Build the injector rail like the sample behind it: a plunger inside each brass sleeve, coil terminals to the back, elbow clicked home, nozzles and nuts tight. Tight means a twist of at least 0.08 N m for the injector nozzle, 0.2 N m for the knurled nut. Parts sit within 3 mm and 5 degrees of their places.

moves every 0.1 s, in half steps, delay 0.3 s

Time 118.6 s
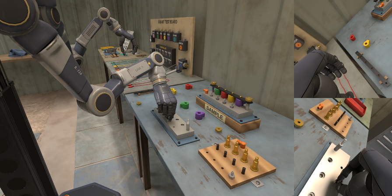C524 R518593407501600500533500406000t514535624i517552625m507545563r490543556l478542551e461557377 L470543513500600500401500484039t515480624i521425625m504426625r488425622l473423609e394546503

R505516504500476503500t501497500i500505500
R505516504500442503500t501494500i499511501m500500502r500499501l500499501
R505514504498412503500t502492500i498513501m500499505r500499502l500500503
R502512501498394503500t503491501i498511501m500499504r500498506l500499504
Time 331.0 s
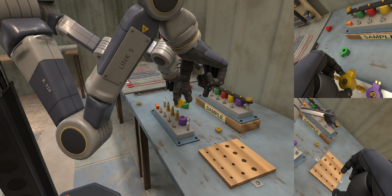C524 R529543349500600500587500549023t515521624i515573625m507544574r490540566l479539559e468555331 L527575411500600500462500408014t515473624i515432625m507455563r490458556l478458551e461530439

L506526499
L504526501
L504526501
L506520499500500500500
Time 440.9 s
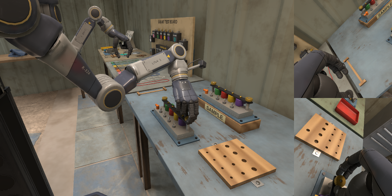C524 R534584391500600500525500403020t515528624i524562626m506564626r490543556l478542551e470551373 L465543490500600500401500483032t515477624i523429626m506430625r490459566l479461559e395552478

R502504501500388500500l501498506
R502504501500386500500r500499506l501499503
R502504501500386500500
R503502500500388500500r500500503l500500502
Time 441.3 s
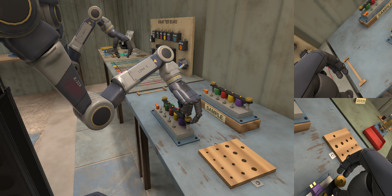C524 R534584391500600500583501444030t515524624i524568626m506569626r490542559l478540554e460561358 L465543490500600500401500483032t515477624i523429626m506430625r490459566l479461559e395552478

R504502501500392500500r500500502l500500503
R504504501500396500500r500500502
R504504501500396500500r500500502
R504504501500394500500r500500502l500500501
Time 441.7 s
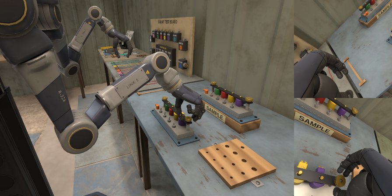C524 R534584391499600500597501524030t515524624i524569626m506569626r490541564l478540557e454566345 L465543490500600500401500483032t515477624i523429626m506430625r490459566l479461559e395552478

R506504499500392500500r500499501
R506504499502388501500
R504504501502386501500l501499501
R503504502500384500500e578466515
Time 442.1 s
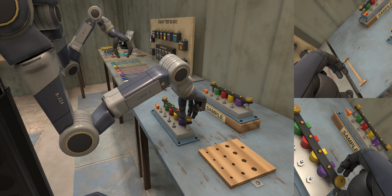C524 R534584391500600499551501586030t515524624i524569626m506569626r490541566l478540559e460564345 L465543490500600500401500483032t515477624i523429626m506430625r490459566l479461559e395552478

R504504501500384500500
R506502502500384500500
R506504502500386500500
R505504504500396500500e564448500
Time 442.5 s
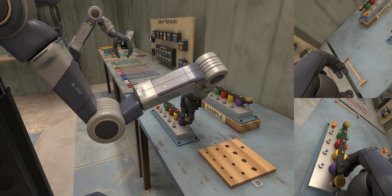C524 R534584391500600500468500595030t515524624i524569626m506569626r490540566l479539560e480556349 L465543490500600500401500483032t515477624i523429626m506430625r490459566l479461559e395552478

R506504505502416501500e554454480
R508506503500430503500e547458473
R506508502499438502500e537462480
R506508505500462500500e515484486
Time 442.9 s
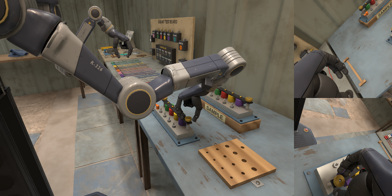C524 R534584392501600500411500546030t515524624i524569626m506569626r490540566l479539560e497541350 L465543490500600500401500483032t515477624i523429626m506430625r490459566l479461559e395552478

Re498506486
hold
hold
R508506503
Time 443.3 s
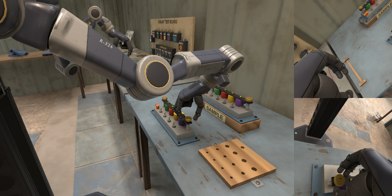C524 R534584392500600500402500518030t515524624i524569626m506569626r490540566l479539560e503533349 L465543490500600500401500483032t515477624i523429626m506430625r490459566l479461559e395552478

hold
R506506502
R507506500
hold
hold
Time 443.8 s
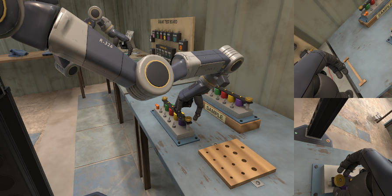C524 R534584391500600500402500519030t515524624i524569626m506569626r490540566l479539560e503534349 L465543490500600500401500483032t515477624i523429626m506430625r490459566l479461559e395552478

hold
Rt500504500i500494500m500494500
hold
Rt500504501i500494500m500494500
Rt500504500i500494499m500494499
Rt500504500i499499499m500499499
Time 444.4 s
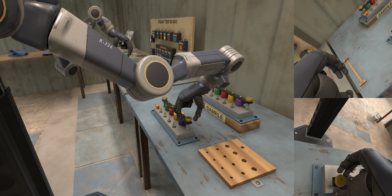C524 R534584391500600500402500519026t515526624i524566626m506567626r490540566l479539560e503534349 L465543490500600500401500483032t515477624i523429626m506430625r490459566l479461559e395552478

Rt500506500
Rt500505499i499496499m500497499
Rt501510497i499492499m500493498r500500498l500500498
Rt501511496i499490498m500491497r500500497
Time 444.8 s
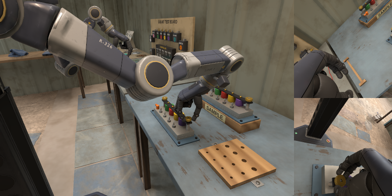C524 R534584391500600500402500519019t515530625i524564625m506564625r490540566l479539560e503534349 L465543490500600500401500483032t515477624i523429626m506430625r490459566l479461559e395552478

Rl501500497
R505506504499524502500m500493497r500500497l501501497
R505504504499570502500t502512496r500500497
R506504502500604500500t502513496i499493498m500494498l500500498
R504504501500616500500r500500497l500500498
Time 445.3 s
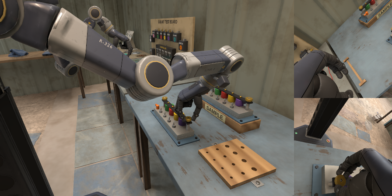C524 R534584391500600500403500525017t514530624i524562626m506562625r490540563l479539557e503535348 L465543490500600500401500483032t515477624i523429626m506430625r490459566l479461559e395552478

R504504501500616500500t502514497l500500498
R504504501500616500500t502514496m500493497r500501497l500501498
R504504501500616500500t503514496l500501498
R504504501500614500500i498492497r500501498l500501498
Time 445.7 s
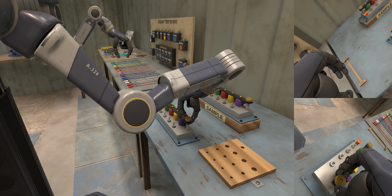C524 R534584391500600500452500588017t514530624i525562626m506562625r490540560l479540554e488552337 L465543490500600500401500483032t515477624i523429626m506430625r490459566l479461559e395552478

R504504501500614500500
R503504502500616500500
R503502502500614500500r499501499l500501499
R503502502498608499500
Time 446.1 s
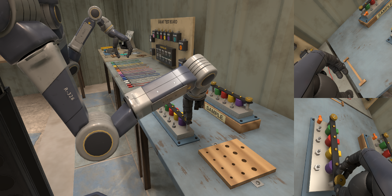C524 R534584391500600500536500593017t515531624i525562626m507562625r490541557l478541552e467563336 L465543490500600500401500483032t515477624i523429626m506430625r490459566l479461559e395552478

R504504501497606500500
R504504501500606500500r500502499
R504504501500606500500
R504504501500610500500
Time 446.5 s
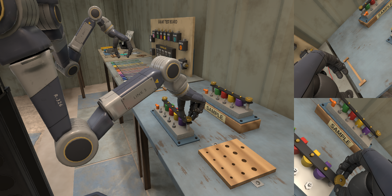C524 R534584391499600500593501536017t516531624i525562625m507562625r490541556l478542551e458566338 L465543490500600500401500483032t515477624i523429626m506430625r490459566l479461559e395552478

R504504501500614500500
R504502501498616499500
R504502501497610500500
R504502501499582502500
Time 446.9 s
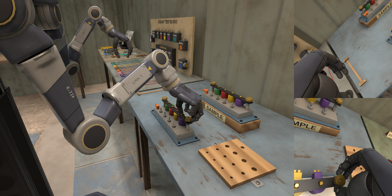C524 R534585391500600501590501457017t516530624i524562625m507561625r490543556l478542551e466562347 L465543490500600500401500483032t515477624i523429626m506430625r490459566l479461559e395552478

R504502501500556500500e505484541
R506502499500544500500e480490550
R506502499500542500500e468488561
R504502501500542500500t501514496i499494498m499496498e469482559
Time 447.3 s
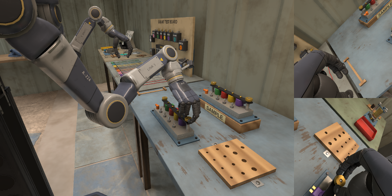C524 R534584391500600500546500411017t515530624i524561625m507561625r490543556l478542551e474555361 L465543490500600500401500483032t515477624i523429626m506430625r490459566l479461559e395552478

R504502501500530500500t501511497i499495499m499497499e476486539
hold
hold
hold
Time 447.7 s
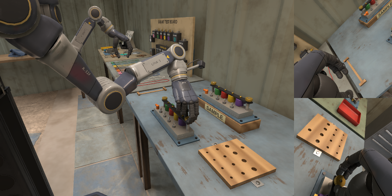C524 R534584391500600500520500402017t515529624i525561625m506561625r490543556l478542551e470550374 L465543490500600500401500483032t515477624i523429626m506430625r490459566l479461559e395552478

Rt501505499i499498499m500498499
R504504501500498500500t500499500i500501500m500501500
R504504501500494500500t500498500i500502500m500502500
R503504502500484500500t500498500i500503500m500503500
R503504502500450500500t500497500i500504500m500504500
R503504502500416500500t500496500i500506500m500505500r500498502l500499502
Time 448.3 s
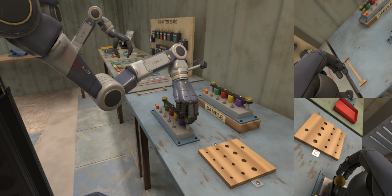C524 R534584391500600500520500402020t515528625i524562626m506562625r490543556l478542551e470550374 L465543490500600500401500483032t515477624i523429626m506430625r490459566l479461559e395552478

R502504501500396500500t500498500m500504500r500499504l500499503
R502504501500388500500r500497505l501498506
R503504502500384500500t500501500r500499506l501499503
R503502502500386500500
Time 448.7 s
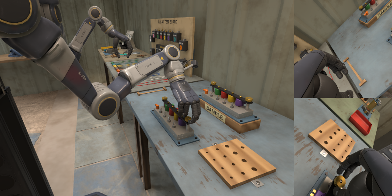C524 R534584391500600500561500420028t515524624i524567626m506567625r490542557l478541552e462559362 L465543490500600500401500483032t515477624i523429626m506430625r490459566l479461559e395552478

R503502502500390500500i499500500r500500504l500500502
R503504502500392500500r500500502
R504504501500394500500r500500502
R504504501500396500500r500500502l500500502
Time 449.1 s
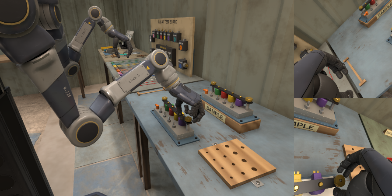C524 R534584391499600500600501494029t515524624i524569626m506568625r490540563l478540556e454565347 L465543490500600500401500483032t515477624i523429626m506430625r490459566l479461559e395552478

R504504501502394501500
R506504499502392501500
R506504499500390500500l501499501
R504504501500386500500
